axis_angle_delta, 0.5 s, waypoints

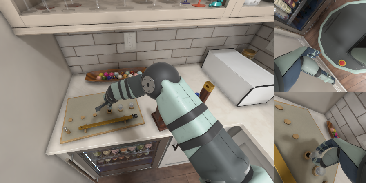R 610 18 993, 0 1 -100, 97 25 0, 23, tips 12 21 104, 20 57 105, 5 56 105, -8 35 48. L 27 190 480, -61 0 -79, -79 0 61, 81, tips 13 10 103, 18 -89 104, 3 -89 105, -11 -90 102. Base. Head -15 45. Camera 132 -20 1563, 68 -19 -71, -26 -96 0

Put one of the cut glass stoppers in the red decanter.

right position: -0.9 -9.1 5.0; rotation: -0.08 -0.06 1.00 6.4; gripper: 0.8; thumb: 0.1 1.2 -0.3; index: -0.1 -0.8 -0.2; middle: 0.0 -0.6 -0.2; ring: 0.0 0.1 -0.1
left position: 0.0 0.0 0.0; rotation: 1.00 -0.07 0.01 0.1
base: 0.0 0.0 0.0
